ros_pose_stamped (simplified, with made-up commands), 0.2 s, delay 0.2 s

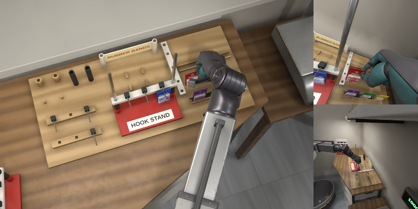R 685 -429 187, 11 14 -98, 93 -37 5, 0, tips 17 46 120, 21 59 122, 6 38 87, -9 31 78, -18 32 70. Camera 230 -79 1324, 33 -15 -93, -39 -92 1
pose: {position: {x: 0.6845, y: -0.4286, z: 0.1870}, orientation: {x: -0.822, y: -0.562, z: -0.086, w: 0.028}}
gripper: {position: 0.0000}
thumb: {thumb_x: 0.0169, thumb_y: 0.0459, thumb_z: 0.1198}
index: {index_x: 0.0209, index_y: 0.0591, index_z: 0.1221}
middle: {middle_x: 0.0060, middle_y: 0.0378, middle_z: 0.0865}
ring: {ring_x: -0.0086, ring_y: 0.0313, ring_z: 0.0782}
little: {little_x: -0.0182, little_y: 0.0322, little_z: 0.0702}

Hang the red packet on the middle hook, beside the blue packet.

pose: {position: {x: 0.6168, y: -0.3637, z: 0.1888}, orientation: {x: -0.824, y: -0.558, z: -0.093, w: 0.028}}
thumb: {thumb_x: 0.0174, thumb_y: 0.0538, thumb_z: 0.1165}
index: {index_x: 0.0207, index_y: 0.0573, index_z: 0.1212}
middle: {middle_x: 0.0058, middle_y: 0.0361, middle_z: 0.0857}
ring: {ring_x: -0.0086, ring_y: 0.0311, ring_z: 0.0772}
little: {little_x: -0.0178, little_y: 0.0323, little_z: 0.0703}
